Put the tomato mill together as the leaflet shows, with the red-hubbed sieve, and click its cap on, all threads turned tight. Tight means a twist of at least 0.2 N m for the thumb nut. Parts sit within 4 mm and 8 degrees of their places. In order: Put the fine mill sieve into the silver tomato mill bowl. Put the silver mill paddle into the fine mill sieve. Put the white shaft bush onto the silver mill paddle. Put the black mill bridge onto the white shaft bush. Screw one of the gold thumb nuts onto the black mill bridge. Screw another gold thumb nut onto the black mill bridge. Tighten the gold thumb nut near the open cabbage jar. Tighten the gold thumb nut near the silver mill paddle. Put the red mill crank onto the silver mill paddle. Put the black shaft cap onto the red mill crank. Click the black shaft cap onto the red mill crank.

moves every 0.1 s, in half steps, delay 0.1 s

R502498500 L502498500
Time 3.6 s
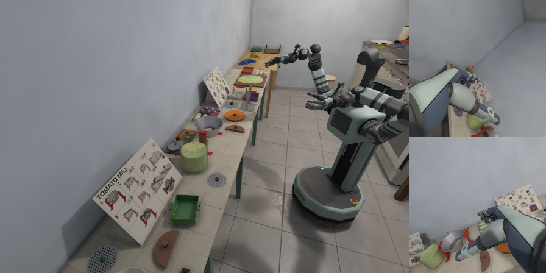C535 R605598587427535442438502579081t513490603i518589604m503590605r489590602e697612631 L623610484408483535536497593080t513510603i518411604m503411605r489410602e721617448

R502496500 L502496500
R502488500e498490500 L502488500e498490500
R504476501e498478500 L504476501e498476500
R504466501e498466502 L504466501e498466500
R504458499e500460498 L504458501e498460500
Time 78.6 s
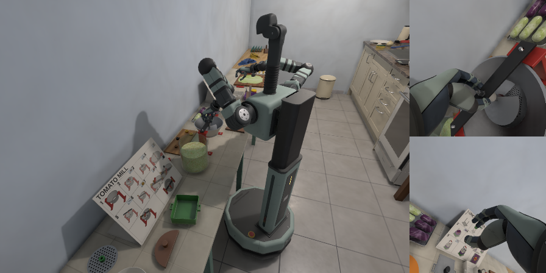C535 R560632637459587528428450549029t513518604i520560606m506560605r492534555e664609592 L498673547499600499593500464023t513479605i519444605m505444606r492464547e501572509

L499506496
hold
hold
Lt501488497i500506499m500505499
Lt500496499i500502499m500502499
Lt500501500i500499500m500499500
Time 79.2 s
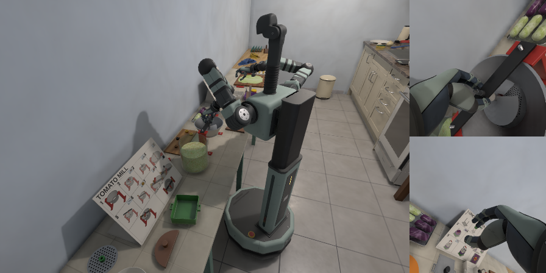C535 R560632637459587528428450549029t513518604i520560606m506560605r492534555e664609592 L498674547499600499593500464025t513481605i520443605m506443606r492464547e501573509

hold
Lt500501500i500499500m500499500
Li500499500m500499500
Lt500503500i500497500m500497500
Lt500505500i500495500m500494500r500501502
Lt500504500r500501504
Lt500501500r500502505
Lm500499500r500501505
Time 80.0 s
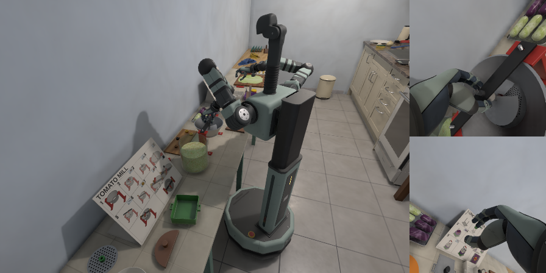C535 R560632637459587528428450549029t513518604i520560606m506560605r492534555e664609592 L498674547499600499593500464036t513486605i520437605m506437606r492465550e501573509

Lr500501504
Lr500500503
hold
hold
L500482498
L500460498t500501500i500498500m500499500
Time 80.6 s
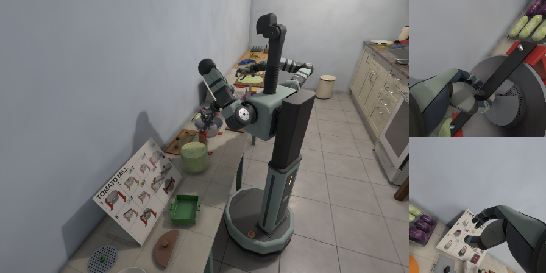C535 R560632637459587528428450549029t513518604i520560606m506560605r492534555e664609592 L498672547499600499593500464036t513485605i520437605m506436606r492466555e501572508

L496436499500506500500t500502500i500497500m500498500
L492422502500516500500
L479438508502534500500
L467466517502554500500t500501500e436510423
L461492520500564500500e418534427
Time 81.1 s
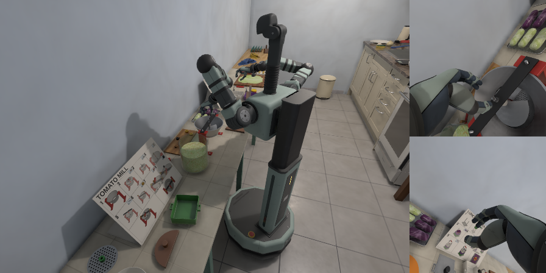C535 R560632637459587528429450549029t513518604i520560606m506560605r492534555e664609592 L495658549500600499585500447039t513486605i520434605m506434606r492466555e494566490

L459506520500566502500e419548431
L462510522502564502500e426558433
L463510520500566500500
L463510520500566500500
L461510520500566502500
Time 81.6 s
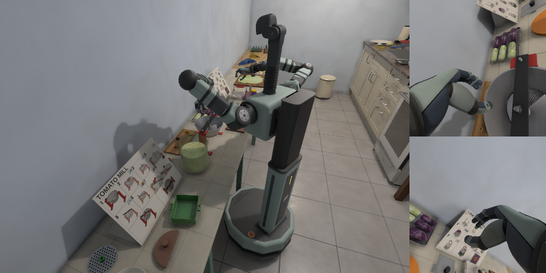C535 R560632637459587528428450549029t513518604i520560606m506560605r492534555e664609592 L483660556500600500534500406040t513487605i520434605m506434606r492466555e475581473

L461512520500566502500
L464512522502566500500
L464512522502566500500
L464512522500566502500
L464516522500566502500
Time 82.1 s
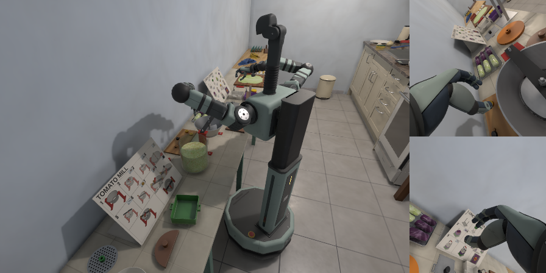C535 R560632637459587528428450549029t513518604i520560606m506560605r492534555e664609592 L473664562500600500474500403040t513487605i520434605m506434606r492466555e470590473

L464526522500566500500
L464546522500566500500
L465566521500562500500
L474594513500546500500
L483612507500528500500
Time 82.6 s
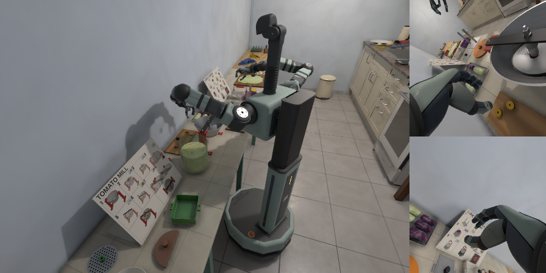C535 R560632637459587528428450549029t513518604i520560606m506560605r492534555e664609592 L464676568501600500429500429040t513487605i520434605m506434606r492466555e470601494

L492606502500514500500
L498588498
L502564498502500502500
L502540498
L500518498
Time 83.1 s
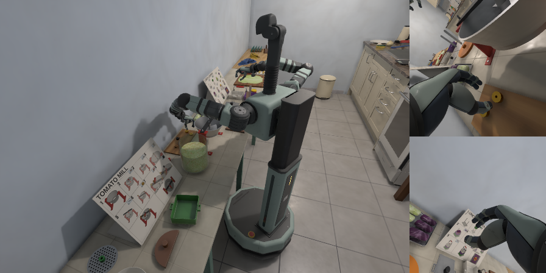C535 R560632637459587528428450549029t513518604i520560606m506560605r492534555e664610592 L463700569501600500423500437040t513487605i520434605m506434606r492466555e470615501

hold
hold
L502498498
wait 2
L502512498
L504528497
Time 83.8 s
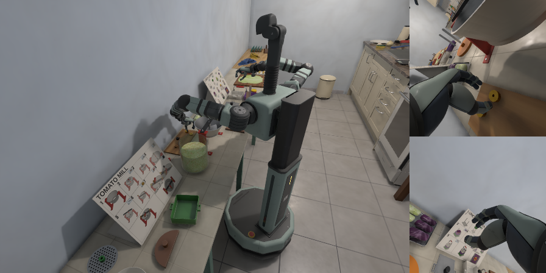C535 R560632637459587528428450549029t513518604i520560606m506560605r492534555e664609592 L463703569500600500423500436040t513487605i520434605m506434606r492466555e470616501

L505534497
L504532497
L501528496
L501522496
L502514498
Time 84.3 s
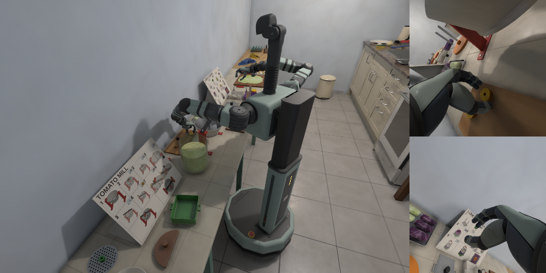C535 R560632637459587528428451549029t513518604i520560606m506560605r492534555e664609592 L464711569500600500423500436040t513487605i520434605m506434606r492466555e470622503

L500508498
L500504498
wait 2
Lt500498500i500502500m500503500
Lt500495500i500505500m500506500
Lt500495500i500508500
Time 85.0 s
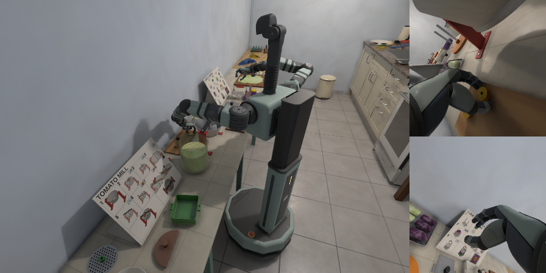C535 R560632637459587528428450549029t513518604i520560606m506560605r492534555e664609592 L464712569500600500423500436036t513485605i520436605m506437606r492466555e471623503

Lt500495500i500505500m500506500
Lt500495500i500505500m500506500
Lt500495500i500504500
Lt500495500
Lt500496499m500503499
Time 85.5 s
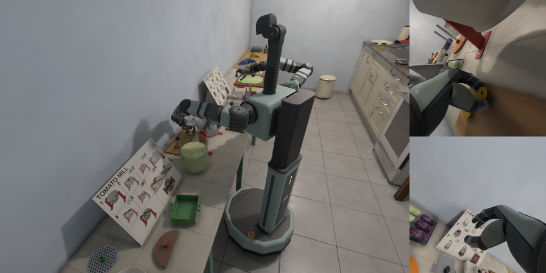C535 R560632637459587528428450549029t513518604i520560606m506560605r492534555e664609592 L464712569500600500423500436023t513480605i520443606m506444606r492466555e471623503

Lt501491498i500504499m500505498r500500498
Lt501487496i499506498m499507497
Lr500500497
Lt501487496i499507498m499508497
Lt501487497r500500498
Lr500500498
